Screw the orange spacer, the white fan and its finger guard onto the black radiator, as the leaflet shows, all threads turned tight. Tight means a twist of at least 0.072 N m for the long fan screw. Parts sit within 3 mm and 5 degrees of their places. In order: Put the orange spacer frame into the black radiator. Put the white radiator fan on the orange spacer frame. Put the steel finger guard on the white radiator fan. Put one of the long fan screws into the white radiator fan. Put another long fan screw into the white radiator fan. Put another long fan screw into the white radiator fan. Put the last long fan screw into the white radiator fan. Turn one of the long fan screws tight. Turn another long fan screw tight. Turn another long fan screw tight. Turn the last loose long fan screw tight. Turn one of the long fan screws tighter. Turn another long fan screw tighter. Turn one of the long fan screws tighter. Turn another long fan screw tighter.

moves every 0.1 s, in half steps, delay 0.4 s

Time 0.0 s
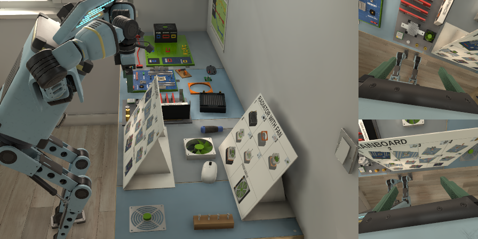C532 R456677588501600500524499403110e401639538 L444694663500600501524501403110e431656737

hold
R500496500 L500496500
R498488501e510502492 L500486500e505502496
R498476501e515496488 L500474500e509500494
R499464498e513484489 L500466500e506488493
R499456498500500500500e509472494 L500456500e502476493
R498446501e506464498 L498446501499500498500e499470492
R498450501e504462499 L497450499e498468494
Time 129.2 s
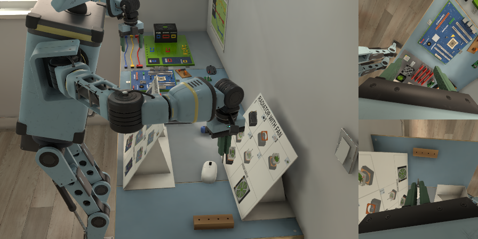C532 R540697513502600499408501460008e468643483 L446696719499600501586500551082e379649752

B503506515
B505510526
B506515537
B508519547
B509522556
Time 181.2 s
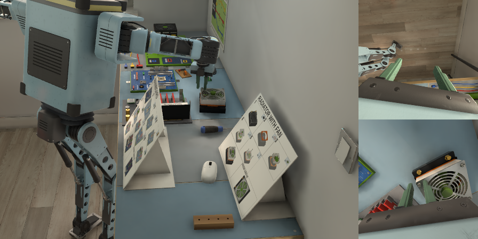C532 R534741710501600500597499474026e532662636 L344696766498600500520500598082e274650738

R506496502
R506496502
hold
hold
hold
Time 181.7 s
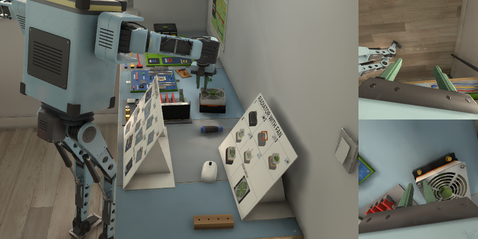C532 R534741710501600500597499475026e532662636 L344696766498600500520500598082e274650738

R500502500500544500474
R500502500500590500500e501498498
R501500498500608500500
R501498498500610500500
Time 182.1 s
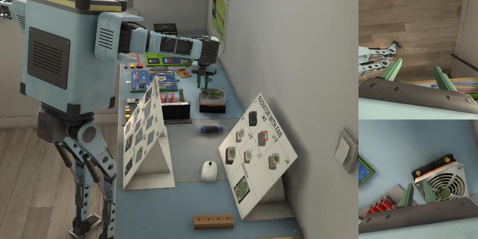C532 R535740710501600500597499475026e532662636 L344696766498600500520500598082e274650738

R500498500500610500500
R500498500500608500500
R500498500500608500500
R500498500500608500500
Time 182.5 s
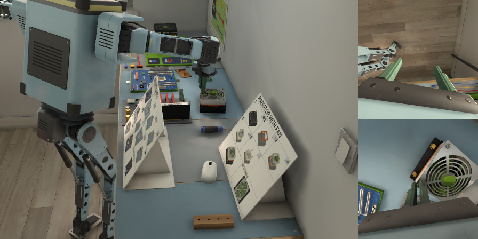C532 R535740710501600500563500422008e532662636 L344696766498600500520500598082e274650738

R500498500500608500500e500500500
R499498502500610500500
R499498502500610500500
R499498502502608501500
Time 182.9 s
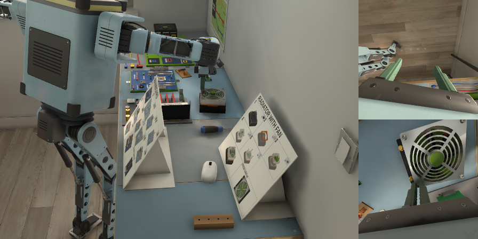C532 R535740710501600500485501401008e532664635 L345696766498600500520500598082e274650738

R500498500502608501500
R500498500500608500500
R500500500500608500500e500500500
R500500500500610500500
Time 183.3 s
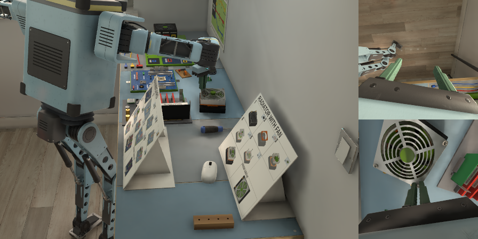C532 R535740710501600500423501436008e531665635 L345696766498600500520500598082e274650738

R500498500499610502500
R501498498499608502500
R501500498500608500500
R501500498498608499500
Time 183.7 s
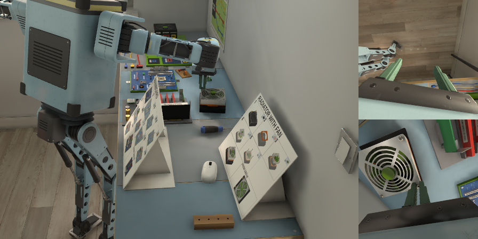C532 R535740710501600501403501522008e531666634 L344696766498600500520500598082e274650738

R501500498498610499500
R501500498500610500500e501500498
R501500496500608500500
R501500496499608502500
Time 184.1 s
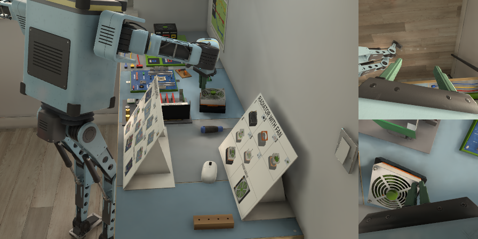C532 R535740710501600501441500581008e531667634 L344696766498600500520500598082e274650738

R501500496497610501500
R501500496498610499500
R501500496498608499500
R501500496499600502500
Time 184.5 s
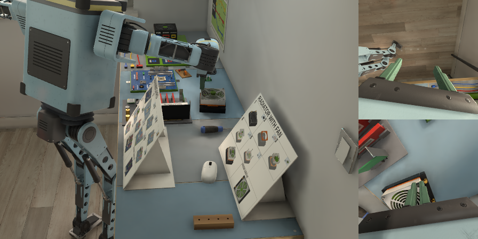C532 R535741710501600501530498595008e531668634 L344696766498600500520500598082e274650738

R501500498499564502500
hold
hold
R501500498498500499500
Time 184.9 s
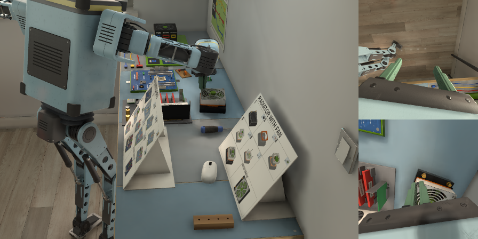C532 R535741710501600501590498544008e530671633 L344696766498600500520500598082e274650738

hold
hold
R501500498500452500510e502490501
R501498498500406500506
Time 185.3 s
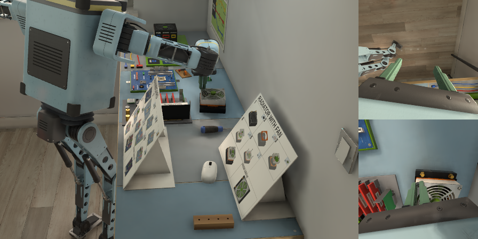C532 R535741710501600501597499526008e530672633 L344696766498600500520500598082e274650738

R501500498501390498500
R500500500501390498500
R500500500500390500500
R500500500500390500500
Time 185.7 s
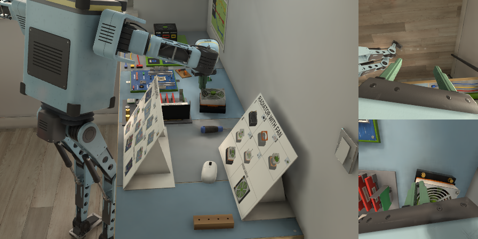C532 R535740710501600501588499548014e530671633 L344696766498600500520500598082e274650738

R499500502500390500500e503488503
R499498502500390500500
R500498500500390500500
R500500500503390499500
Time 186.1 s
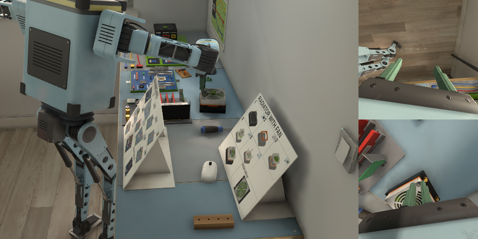C532 R535741710501600500523499597014e530669633 L344696766498600500520500598082e274650738

R500500500503390499500
R500500500500390500500
R500500500500390500500e502488505
R500500500500390500500
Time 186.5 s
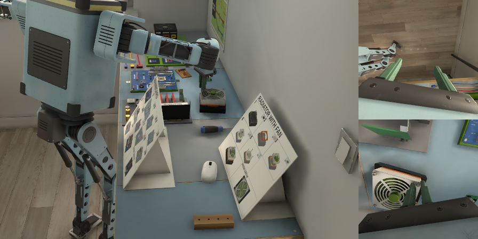C532 R535740710501600500444500583014e531667634 L344696766498600500520500598082e274650738

R500500500500390500500
R500502500500390500500
R500500500501390498500
R500498500501390498500
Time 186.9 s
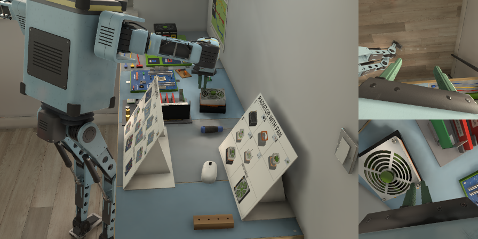C532 R535741710501600501403501524014e531666634 L344696766498600500520500598082e274650738

R500498500500390500500
R500500500500390500500e503488503
R500502500500390500500
R500500500500390500500
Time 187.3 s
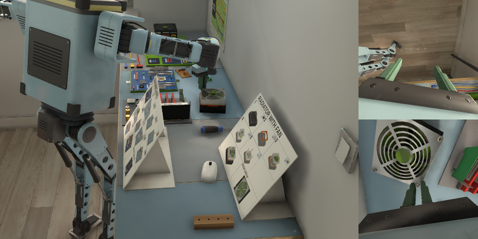C532 R535741710502600501423502436014e531665635 L344696766498600500520500598082e274650738

R500498500500390500500
R500500500500390500500
R500500500500388500500
R499500502500388500500
